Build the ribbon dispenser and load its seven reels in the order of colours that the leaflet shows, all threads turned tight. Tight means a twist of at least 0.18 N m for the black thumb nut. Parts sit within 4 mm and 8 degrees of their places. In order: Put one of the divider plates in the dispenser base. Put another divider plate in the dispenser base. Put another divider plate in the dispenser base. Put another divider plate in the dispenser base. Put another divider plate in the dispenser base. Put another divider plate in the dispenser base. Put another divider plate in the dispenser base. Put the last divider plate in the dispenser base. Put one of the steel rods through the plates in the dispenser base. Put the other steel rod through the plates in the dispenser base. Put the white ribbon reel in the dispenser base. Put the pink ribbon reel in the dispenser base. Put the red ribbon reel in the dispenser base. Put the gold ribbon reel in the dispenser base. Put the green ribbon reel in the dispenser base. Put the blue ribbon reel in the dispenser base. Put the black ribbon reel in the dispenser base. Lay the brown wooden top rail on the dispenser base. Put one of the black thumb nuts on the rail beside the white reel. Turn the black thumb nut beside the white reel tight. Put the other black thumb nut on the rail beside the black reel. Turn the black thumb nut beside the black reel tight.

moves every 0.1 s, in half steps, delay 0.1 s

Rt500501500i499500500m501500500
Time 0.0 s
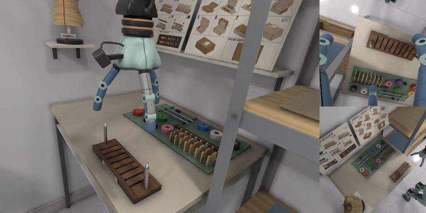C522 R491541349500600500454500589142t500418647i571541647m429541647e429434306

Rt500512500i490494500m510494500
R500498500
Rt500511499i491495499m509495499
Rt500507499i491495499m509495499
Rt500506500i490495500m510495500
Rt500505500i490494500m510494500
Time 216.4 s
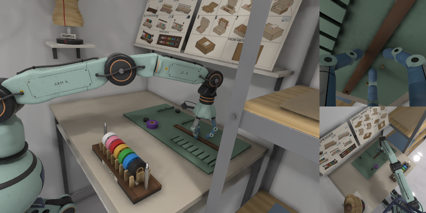C522 R554605437500600500575500566043t500471646i526515647m474515646e470533415

R500514500
hold
R500506500
Ri501501500
Rt500499501
Ri501501501
R500502500m499500501
R500500500
hold
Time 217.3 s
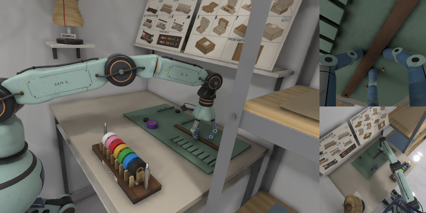C522 R554606437500600500575500566043t500471647i525515646m474515646e470534415

Rt500505500i496497500m505497500
hold
Rt500506500i495497500
Rt500505500i495497500m505497500
Rt500504498i495497498m505497498
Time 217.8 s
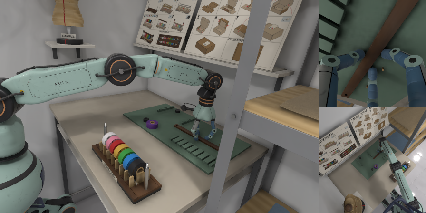C522 R554606437500600500575500566035t500475647i522513647m477513647e470534415

Rt500508497i491495496m509494496
Rt500507497m508495496
hold
Rt500507498
hold
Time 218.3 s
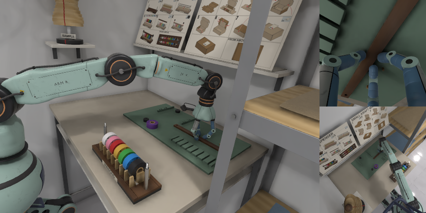C522 R554606437500600500575500566023t500477646i514510644m486510644e470534415

R500494500
R500484500
R500482500
R500488500t500505498i500497500m500497500
Rt500504498i501497500
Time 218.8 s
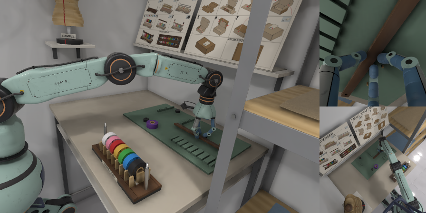C522 R554604437500600500575500566021t500478646i513511644m486511644e470533415

Ri501498500m499498500
Rt500503499i502498500
R500492502t500502499m498498500
R498480504t500503499m499498500
R491470517t500505499i499497500m501497500
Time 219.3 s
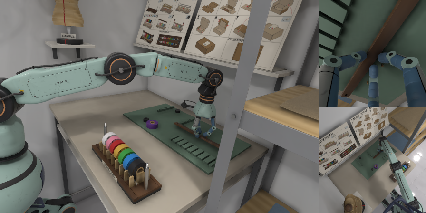C522 R554603437500600500575500566022t500479646i515511645m486511645e470533415

R479468536502500498500i498496499m502496499
R470472553t500506498m503496498
R465478561504500498500t500504499i499497499m502497499
R465486563504500496500t500503499i500498500m500498500
R465488563504500496500t500502499i501498500m499498500
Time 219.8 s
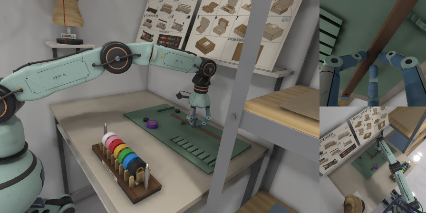C522 R548595448502600502575498566022t500479646i515511645m486511645e465523419

R463490563504502496500i502499500m498499500
R463494563506502496500t500501499
R463496563506500496500t500501500i502499501m498499501
R463498563504500496500
R463500565504500496500t500502500i500499500m500498500
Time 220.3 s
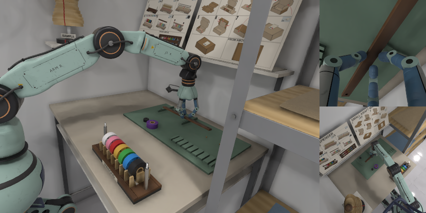C522 R538593465507600505575492565024t500479646i517511646m484511646e457513426

R463504565506500496500m500499499
R465508563
R465514563504500498500i500499500m500499500
R470520555
R481526536
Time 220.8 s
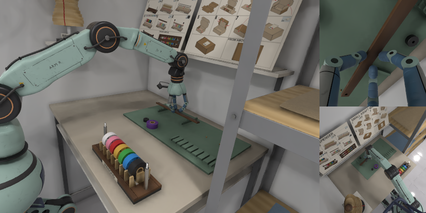C522 R529595483510599509575487565025t500479647i517511646m483511646e451510433

R490530519
R497528506502502500500
R500518502t500501500i501500500m499500500
R500506500t500497500i504501500m496501500
Rt500493500i507503500m492503500
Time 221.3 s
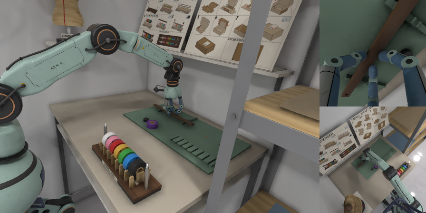C522 R526601488511599510575486564025t500479647i517511646m483511646e450512436

Rt500492500i508504501m491504501
Ri508503501m492503501
Ri504502500m495502500
Rm498501500
hold
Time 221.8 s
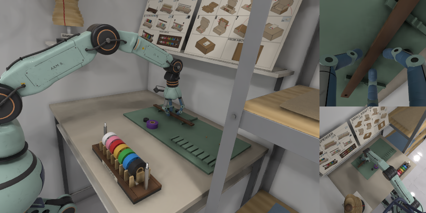C522 R526602488511599510575486564044t500471647i526515647m474515647e450512436

R502494502494500504500m501500500
R504486504487500513500
R504486504487500515500
hold
R500498498498500502500
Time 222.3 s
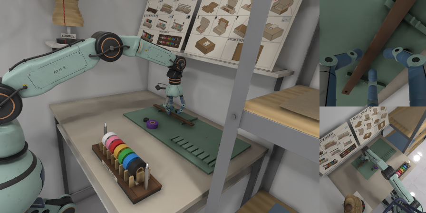C522 R526600489504600503576495565044t500470647i526515646m474515647e453520438

hold
R500500500
R500508502498500502500t500506500i496498500m504497500
R498522502496500504500
R500526502496500504500t500506500i496498500m504497500
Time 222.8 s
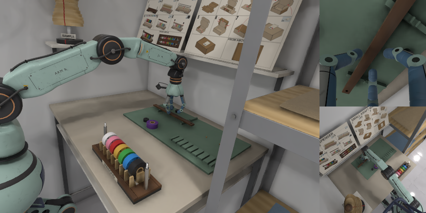C522 R526600488502600502576497565043t500471647i526515646m475515647e454522438

R500514502t500504500i496498500m505497500
Ri496498500
Rt500504498i496497498m504498498
Rt500510495i490493495m510493494
Rt500513494i488491493m513491492
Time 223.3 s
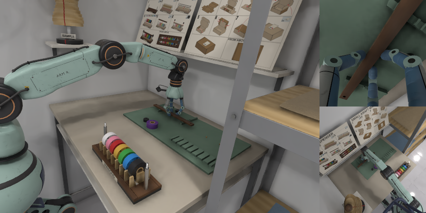C522 R526603489500600500576500565031t500477647i520513646m480512647e455526439

R500488496t500512495i491493495m509492495
R495470490502500496500t500513494i494492496m506491496
R483456467504500496500t500512495i495493497m506493497
R466452431i495494497m505493497
R456454401500502500500i496494498
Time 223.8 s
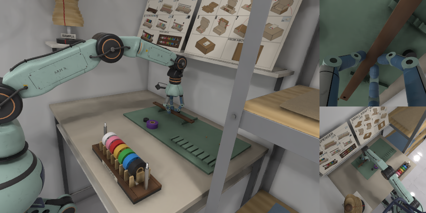C522 R525598486502600502576497565020t500478646i512511643m488511643e453517437

R451458388498502502500t500511496i498494499m502494498
R448462386t500510496i499495499
R449468388t500509496i500496499m500495499
R448470386496502504500t500508497i501496500m499496500
R448472386t500507497i502497500m498496500
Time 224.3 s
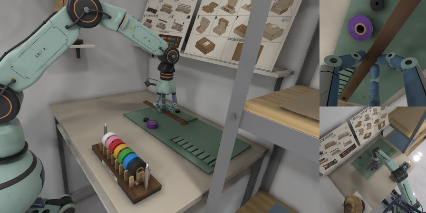C522 R512587457502600502577497564019t500478646i511511643m490511643e438489420

R450474386496500504500i502497500
R448474384496500504500i503497500m498497500
R450476386496502504500m498497500
R450478384496502504500i502497500m498496500
R450480386t500508497i499496499m500495499
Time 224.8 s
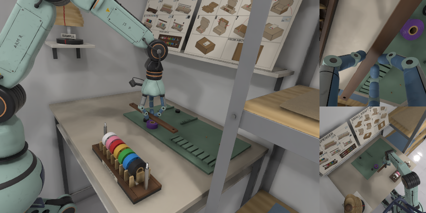C522 R498580426500600500577500563021t500478646i513512643m488511643e423476407

R448482384496500502500i498495499m501495499
R448486384496500502500i498495498m502495498
R450490384496502504500t500509497
R460502403i499496499m501495499
R472518434
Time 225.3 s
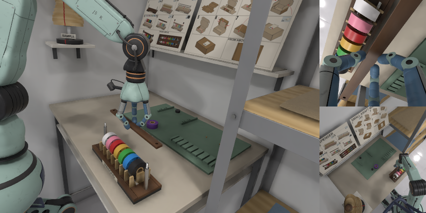C522 R484576395498600499578502563020t500478646i512511643m489511643e409469400

R485522463
Rt500507497i500497500m499496500
Ri501497500m499497500
R502500500498500500500t500506497i502498500m498497500
Rt500505498
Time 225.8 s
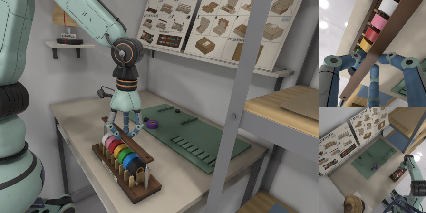C522 R480579385497600499578503562021t500478647i513512644m488511644e409469399

Ri502498500m498498500
R500504500498498502500t500507497i499496499m500496499
R500512500498498504500t500508497i498496499m502496499
R500514500498498504500i497495498m503495498
R500512500t500510497i496495498m504494498
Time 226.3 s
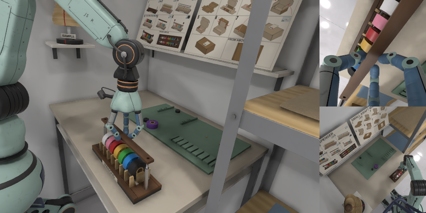C522 R480580385496600497578505563022t500478646i513512643m488512643e410470399

hold
R500504500m503495499
Rt500508497i499497500m501496499
Rt500506497i502498501m499498500
R500502502t500505498i504499502m497498501
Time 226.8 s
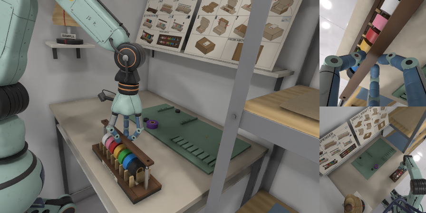C522 R480582385495600497577506563020t500478647i512512643m489511644e412470399

R498502502t500504498i505499501m496499501
R498502500t500503499i505499501m495499501
Rm496499501
R500502498i498497499m501497499
Rt500506498i494496497m506496497
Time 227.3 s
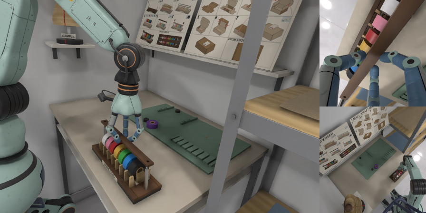C522 R480582385495600497577506563026t500478647i517513645m485513645e412470399

R502502500t500507498i492496497m507495497
Ri494496497m506496497
Ri497496499m503496499
Rt500505498i502498500m499498500
Rt500504498i504499501m497498501
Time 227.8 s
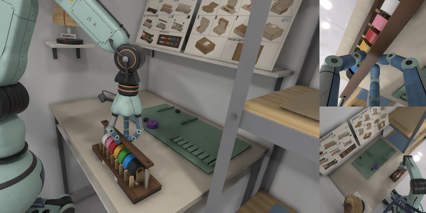C522 R480583385495600497577506563020t500478647i512512643m489512643e412470399

R500506500t500503499i505499502m495499502
R500518500t500502499i505499502m495499502
R500522500t500501499i501499500m498499500
Rt500501500i497500499m503500499
Rt500498500i499501499m501501499
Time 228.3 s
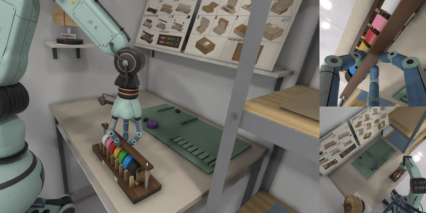C522 R480586385495600497577506563026t500477647i516513645m485513645e414471399

Rt500496500i501502499m499502499
Rt500489499i510504500m490504500
Rt500488499i513504501m486505501
Rt500492500i512503502m487503502
Ri508501502m491502502
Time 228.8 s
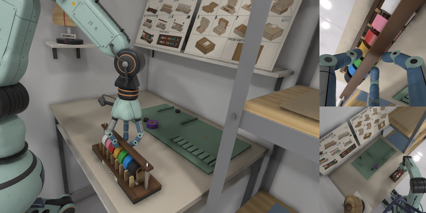C522 R480586385495600497577506563041t500468646i521516645m480516645e414471399

hold
Ri503500501m497500501
R500492500
R500478500
R500466500
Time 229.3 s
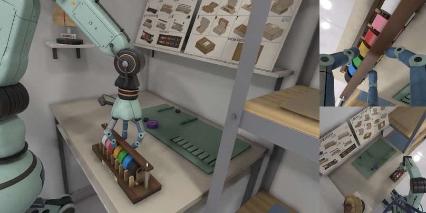C522 R480585385495600497577506563053t500465647i530517647m470517647e413470399

R500462500
R505468510t500505500i495497500m505497500
R512476529500498500500
R525484558498486502500t500505500
R537494589498464502500t500503499i497498499m504498499
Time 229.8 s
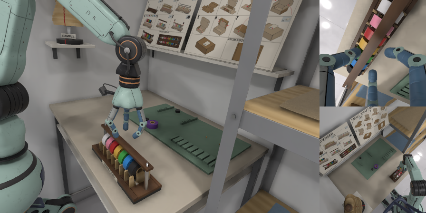C522 R481577388495600497577506564047t500468647i527516647m473516647e409469399

R547502610496444502500t500508498i491495497m510494497
R548506616494432504500t500503499i496498499m504498499
R548510614494424502500t500506498i492496497m508496497
R545512609496420502500t500497501i504502501m495503501
R545514605494416500500i504502502
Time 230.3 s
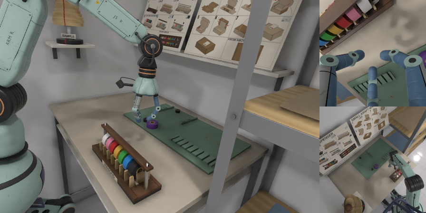C522 R493577416496599489535512593031t500475645i520512645m481511645e420474406

R542514599494416499500m494503502
R540514595494416499500
R538514591494418499500
R538516593496416496500
R538516591496416494500
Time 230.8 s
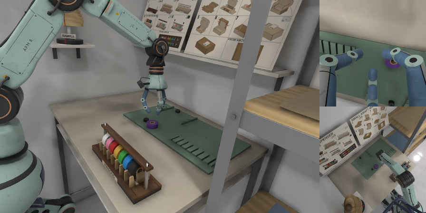C522 R504581442506598483460518590039t500472646i524514647m476514646e429482417

R538516591495416492500
R540518591497418492500
R542520595497418492500
R544522599499416492500
R547524603501418492500
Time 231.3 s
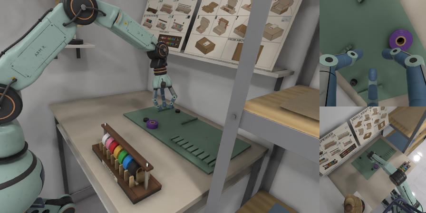C522 R515585468522597490410524535039t500472646i524514647m476514646e435490427

R549526608501420492500
R551530608501428492500
R553534606503440494500
R545536589504458496500
R535538557
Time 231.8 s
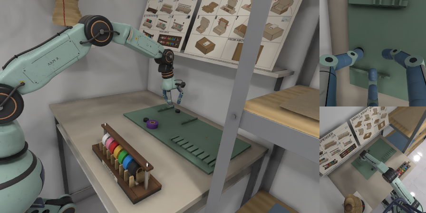C522 R528593497528596508409529470039t500472646i524514647m476514646e445509439

R520530528504496498500
hold
R502502502
hold
hold
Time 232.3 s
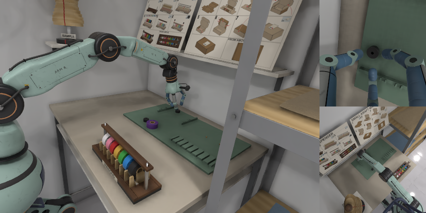C522 R532599506528595512413531463039t500472646i524514647m476514646e449520443

R506514501498500504500
R512528503495502510500t500504500i496498500m504498500
R514536505495502512500
R510532505495500512500t500504500
R504518502t500505498i492495496m507496497
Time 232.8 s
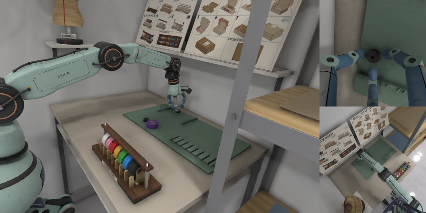C522 R534603506523597509411525463034t500475646i522512647m478513646e453531446

R500508498498500504500t500500501i499499499m500499500
R489504491499500506500t500505498i493496497m507496497
R478502482497500510500t500507497i491495496m509495496
R470500476495500512500t500507497i491495497m508496497
R468500475493500513500i494496498m506497498
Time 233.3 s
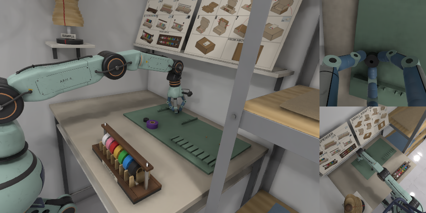C522 R532606504516599507409517462024t500478645i516509645m483509645e455536446

R468502475493500513500t500504499i495497498m505497498
R468500473495500514500t500502500i497498499m503499499
R468500475495500514500t500501500i499500500m501500500
R472500478495500512500t500499500i501501500m499501500
R483500487497500508500t500497500i503502500m497502500
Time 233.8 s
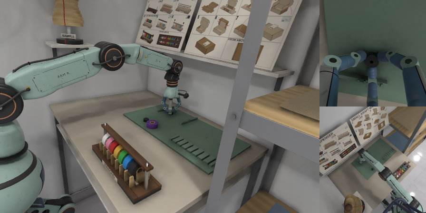C522 R523606497504600502408504461024t500478646i516509645m482509645e453528443

Rt500495500i504502500m496502500
hold
Ri505503500m497502500
Ri505503501m497502501
Rt500498501m497502501
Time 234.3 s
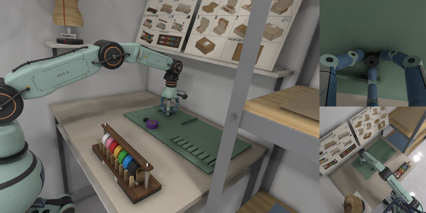C522 R521606496500600500408500461034t500473646i520512646m478512645e453527443

Rt500503501i498498501m503499501
R500500502
R502500502498500500500t500505500
R502500502t500505500i495498500m504498500
Rt500504498i495498498m505498498
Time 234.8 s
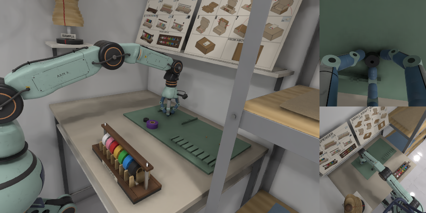C522 R521606496500600500408500461031t500476647i521512647m480511647e453528443

Rt500512495i484491493m515492493
Rt500515493i481489489m519489489
Rt500516493i480488489m520488489
R500496500t500516492i480488488m521488488
R493480493t500516493m520489489
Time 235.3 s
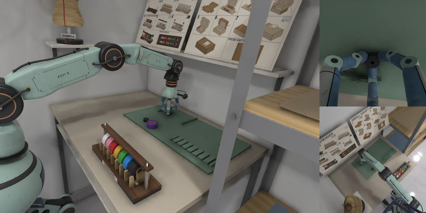C522 R521606496500600500408500461021t500481645i516509645m484509645e453528444

R484462479t500515493i481489489m519490489
R464450453500504500500i482490490m518490490
R446446426500508500500t500514493i483490490
R434448411500512500500t500513494i484490491m517491491
R430452409500514500500
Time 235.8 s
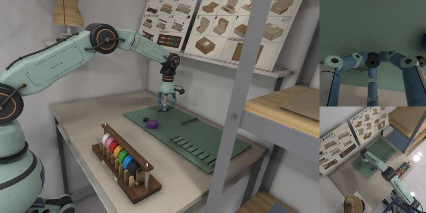C522 R514596487501600500407501464021t500481645i516509645m484509645e447508437

R430456409500516502500i484491491m516491491
R430458407498518502500
R430460405498518502500
R430462405498520502500
R432464407498520502500t500512495i485491492m516491492
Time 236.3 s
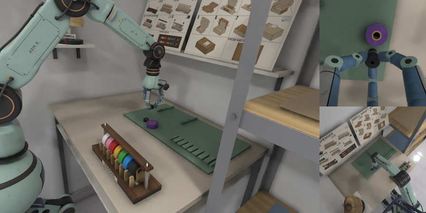C522 R495584462501600501402501479021t500481645i516509645m484509645e428482420

R432466407498520502500
R430466405498518502500
R430468405498518502500
R428470406498518502500t500512495i486492493m515492492
R428472406498516502500t500511495i487492493m514492492
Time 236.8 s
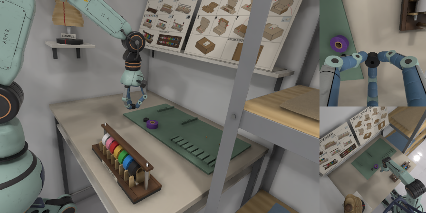C522 R477575436501600501400501497021t500481646i516509645m484509646e406469404

R430478405498512502500m514493493
R434486409498510502500t500510496i488492494
R450502432i488493494m513493494
R473516460m512493494
R489514483496500500500i488493494
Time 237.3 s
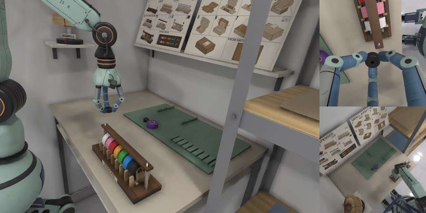C522 R459571413501600501400501507022t500481646i516509646m484509646e384465397

R498504496t500509496i489493494m511493494
Ri490494495m511494495
hold
R502502500t500508496
R500514500
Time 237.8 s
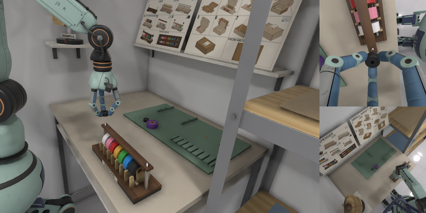C522 R457573411501600500400501507022t500481646i516509646m484509646e383465397

R500528500m510494495
R500532502500500502500t500509496m511494494
R500532502t500510496i488493494m512493493
R500522502m513493493
R500512500t500511495
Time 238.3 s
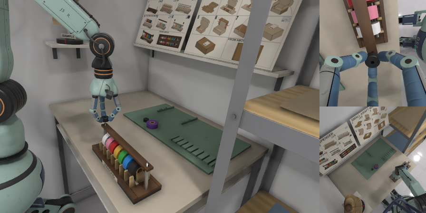C522 R457579411500600500400500507022t500481646i516509646m484509646e388466398

R500508500i487492493
R500508500
hold
Rm513492493
hold
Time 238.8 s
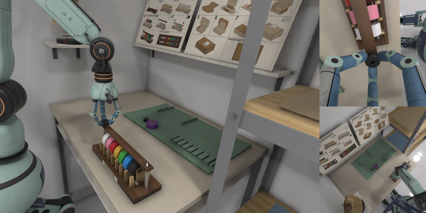C522 R457582411500600500400500507022t500481646i516509646m484509645e389466398

hold
R500502500
R500504500500508500500
R500504500500550500500
R500502500502594500500
R500502500502616500500
